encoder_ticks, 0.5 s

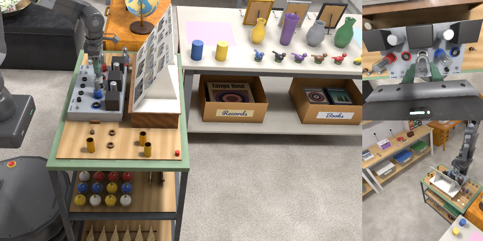R joints -29 25 96 0 59 28, 460 147 169, 0 0 -100, 1 -100 0, 37. Torso joints 429. Base. Camera 713 -1134 1068, 7 73 -68, 100 -3 7
1719,2333,3136,2048,2723,2368,37,429,0,0,2048

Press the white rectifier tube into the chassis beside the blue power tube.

1720,2345,3145,2048,2703,2368,26,429,0,0,2048
